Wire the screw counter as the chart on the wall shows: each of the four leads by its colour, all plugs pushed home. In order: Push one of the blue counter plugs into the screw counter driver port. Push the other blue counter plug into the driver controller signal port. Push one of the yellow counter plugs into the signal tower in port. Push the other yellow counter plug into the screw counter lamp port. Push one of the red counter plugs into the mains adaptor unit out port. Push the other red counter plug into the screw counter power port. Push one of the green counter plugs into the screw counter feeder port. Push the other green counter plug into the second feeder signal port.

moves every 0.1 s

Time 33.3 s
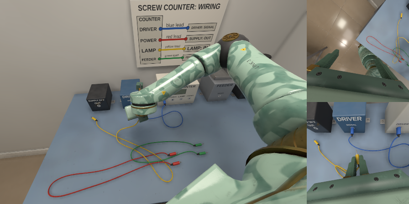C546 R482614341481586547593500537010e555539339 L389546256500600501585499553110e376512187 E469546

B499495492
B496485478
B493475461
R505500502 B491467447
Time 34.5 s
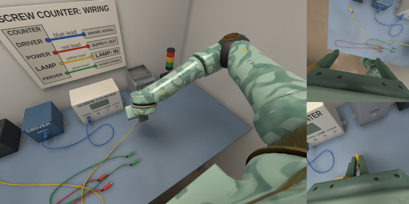C546 R482614342481586547593500537010e554539339 L389545256500600500585500553110e376512187 E469546

hold
hold
hold
hold
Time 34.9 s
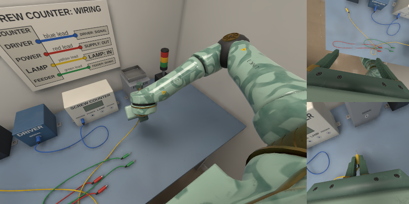C546 R482614342481586547593500537010e556539339 L389546256500600501585499553110e377512187 E469546

hold
hold
hold
B500498500
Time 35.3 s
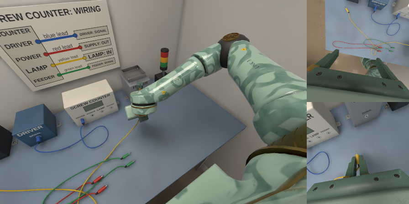C546 R482614342481586547593500537010e555539339 L389546256500600501585499553110e377512187 E469546

B500489500
B500477501
B500468502
B500469502
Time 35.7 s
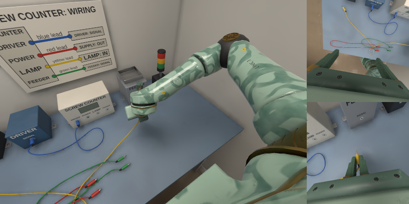C546 R482614342481586547593500537010e555539339 L389546256500600501585499553110e377512187 E469546

B500479502
hold
hold
hold
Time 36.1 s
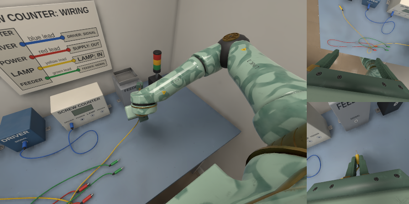C546 R482614342481586547593500537010e556539339 L389546256500600501585499553110e377512188 E469546

hold
hold
hold
hold
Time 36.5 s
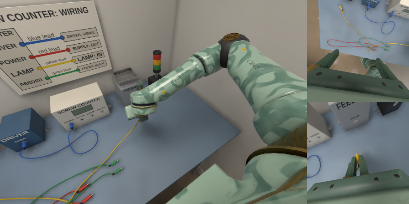C546 R482614342481586547593500537010e555539339 L389546256500600501585500553110e376512187 E469546

hold
hold
hold
hold
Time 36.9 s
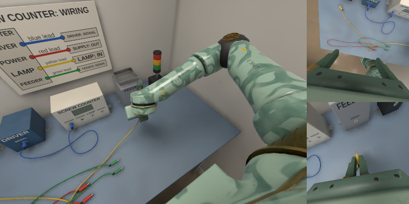C546 R482614342481586547593500537010e555539339 L389546256500600501585500553110e376512187 E469546

hold
R506500512500499500500
R512500526500497500500
R519501542500495500500
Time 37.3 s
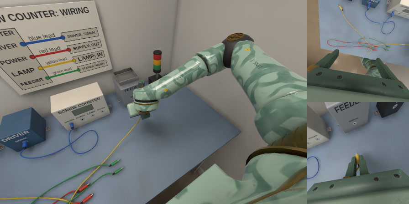C546 R485614347481586546592500539010e560539339 L389546256500600501585499553110e377512187 E469546

R523502552500494500500
R525504557500493501500
R525507556500493501500
R524510554500494500500
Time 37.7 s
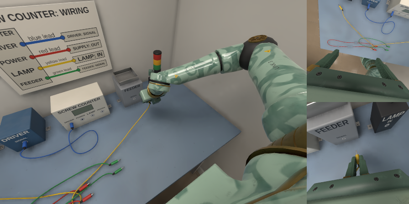C546 R494616369476587544588500547010e573540336 L389546256500600501585499553110e376512187 E469546

R522512550500495500500
R517512539501496500500
R512510526501497500500
R506506512
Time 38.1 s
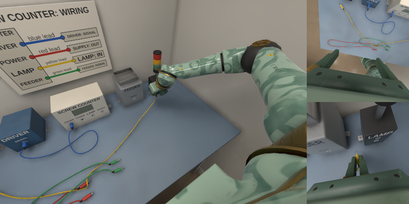C546 R502621386474587543585500553010e575543335 L389546256500600501585499553110e376512187 E469546

R502502504500499500500
hold
hold
hold
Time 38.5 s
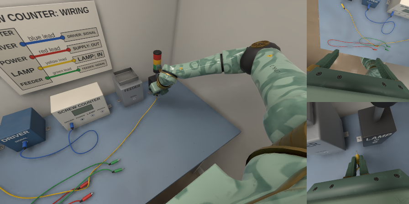C546 R502622387473587542584500554010e575543335 L389546256500600501585499553110e376512187 E469546

hold
R509503505
R518507512500501500500
R525510517
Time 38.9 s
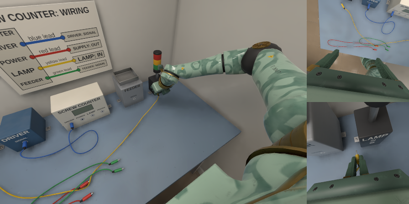C546 R506623389473587542585500553010e577544335 L389546256500600501585499553110e377512187 E469546

R525510518500501500500
R518509517
R511507514
R505504509
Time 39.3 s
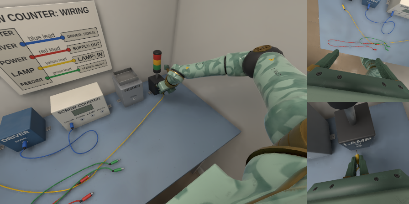C546 R513627396474587542585500553010e578546334 L389546256500600501585499553110e376512187 E469546

hold
hold
hold
hold
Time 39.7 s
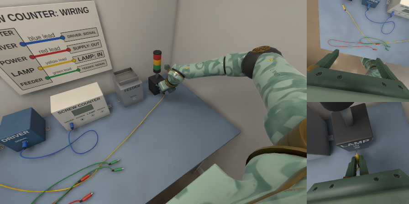C546 R514627397474587543585500553010e578546334 L389546256500600501585499553110e376512187 E469546

R500500504
R499500508
R498499510
R497499508
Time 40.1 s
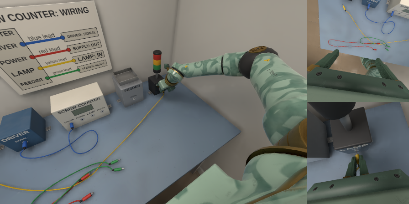C546 R513627400474587542585500553010e576547335 L389546256500600501585500553110e376512187 E469546

hold
R498500503
hold
hold
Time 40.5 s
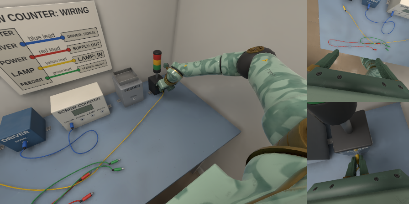C546 R513627401474587542585500552010e575547335 L389546256500600501585500553110e376512187 E469546

hold
R497500503
R495500507
R494500509
R494500510
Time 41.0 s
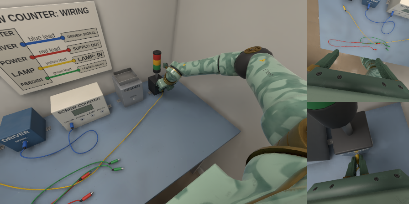C546 R512627403474587542585500552010e573547336 L389546256500600501585499553110e376512188 E469546

hold
R497499505501500501500
R499499502
R500499499
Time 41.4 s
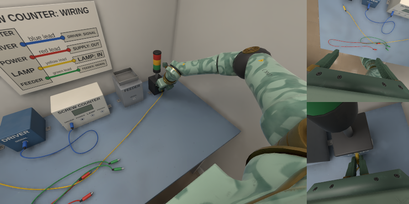C546 R512628403474587541585500552010e573547336 L389546256500600501585500553110e376512187 E469546

R500499498
hold
hold
E502500
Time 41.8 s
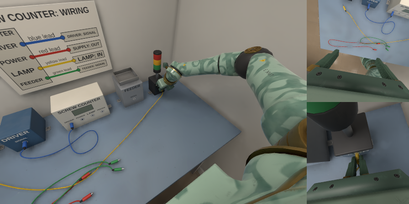C546 R512628402474587542585500552010e574547336 L389546256500600501585500553110e376512187 E469546

E519500
E548500
E582500
E606500
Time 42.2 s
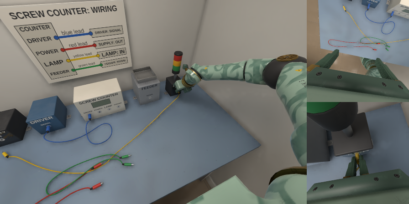C546 R547628396483587547594500533010e594547318 L396546278500600501594500534110e370512213 E480546

E611500
E596500
E564500
hold
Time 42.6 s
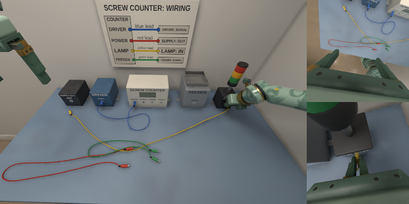C546 R605628367502587550600500496010e620547277 L422546313500600500600500497110e373512263 E502546

hold
hold
hold
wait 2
R499499498500500500516
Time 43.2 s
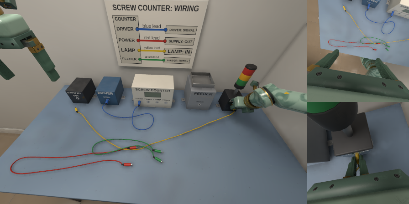C546 R609628364503587549600500493010e621547274 L424546315500600500600500494110e374512266 E504546

hold
hold
hold
R501499499 L500501500500500500460
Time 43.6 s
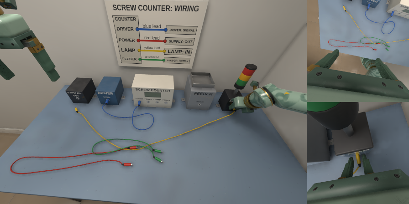C546 R609627364503587549600500493026e621547274 L424546315501600501600500494110e374512266 E504546

R500492494 L496509506502498500460
R500482488 L490519513504495500460
R499472482 L484533521506492500460
R499467478 L480543528508490500466
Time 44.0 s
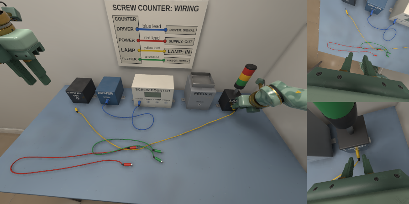C546 R609619358503587550600500493026e625543269 L419556322500600506600500503025e373517266 E504546

R499472481 L477549533510488501500
R499480486 L476550534511488501500
R499489492 L476551534511488502500
L476550534511488502500
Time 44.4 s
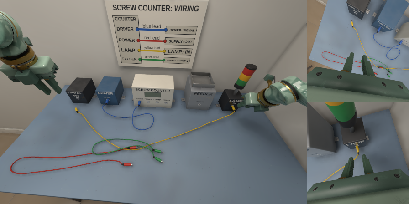C546 R608612353503587550600500493026e629539262 L410577336496598519598500520025e370528267 E504546

L477549534511488503500
L477548533511488503500
L477548532510488503500
L478546531510489503500e506512512
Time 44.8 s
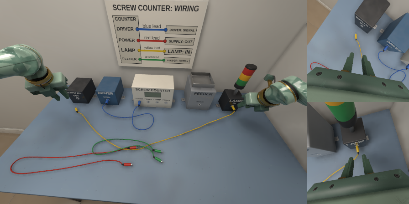C546 R608612353503587549600500493026e629539262 L400597350488595530593500537025e371535270 E504546

L478545531510489504500
L479543531509490504500
L480542529508490504500
L481540527508490504500
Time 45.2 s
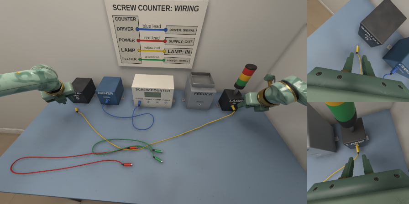C546 R608612353503587549600500493026e629539262 L391615362478590538586500551025e376541278 E504546

L485532522507492504500
L490523516506495503500
L495512509504497502500
L498504503
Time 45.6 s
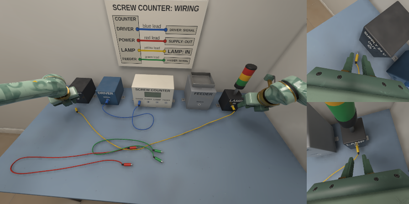C546 R608612353503587549600500493026e629539262 L388624368472587541582500557025e381546283 E504546

hold
hold
L501510499
L503520499
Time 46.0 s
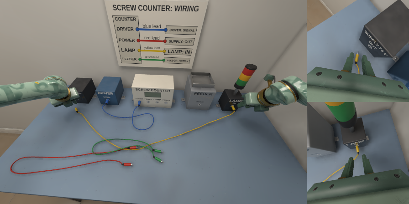C546 R608612353503587549600500493026e629539263 L388627368472587541582500557025e381547284 E504546

L503525499e508509508
L502523499
L501519499500500500500
L501514498
